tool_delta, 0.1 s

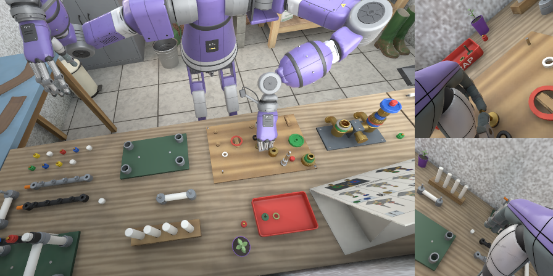R -424 347 442, 0 100 0, 14 0 -99, 96, tips 15 -12 123, 21 106 124, 4 106 125, -13 107 122. L 132 643 358, 0 100 -7, 5 7 100, 0, tips 17 -35 106, 19 -54 108, 7 -44 73, -10 -41 66. Base. Camera 663, -8 85 52, 100 9 0

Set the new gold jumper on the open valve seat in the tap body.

R500500500 L498499486t501496498i501504498m500500497r500500497 B500500500
